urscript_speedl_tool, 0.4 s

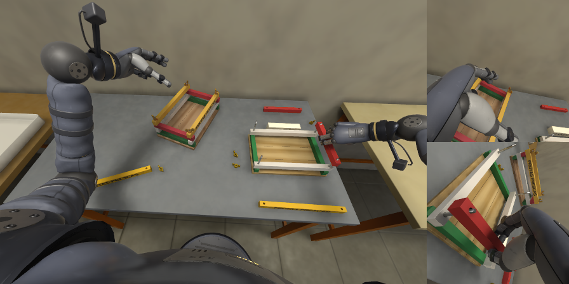R 447 515 377, 3 88 48, -100 0 5, 13, tips 15 33 124, 24 61 125, 7 61 124, -10 43 56, -22 42 51. L -141 264 446, 78 58 21, 25 1 -97, 96, tips 15 12 123, 23 -106 124, 6 -106 125, -10 -40 67, -22 -39 60. Base. Camera 625, 0 81 59, 100 0 0

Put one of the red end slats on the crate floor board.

speedl(in_tool([0.031, -0.002, 0.061, -0.05, -0.02, 0.03]), a=5) # right
rq_move(255) # right
set_thumb([0.001, -0.007, 0.003]) # right
set_index([0.002, 0.006, 0.003]) # right
set_middle([-0.001, 0.005, 0.002]) # right
set_ring([0.000, 0.000, 0.000]) # right
set_little([0.000, 0.000, 0.000]) # right
speedl(in_tool([0.000, 0.000, 0.000, 0.00, 0.00, 0.00]), a=5) # left
rq_move(0) # left
set_thumb([0.000, 0.000, 0.000]) # left
set_index([0.000, 0.000, 0.000]) # left
set_middle([0.000, 0.000, 0.000]) # left
set_ring([0.000, 0.000, 0.000]) # left
set_little([0.000, 0.000, 0.000]) # left
set_base([0.000, 0.000, 0.000])
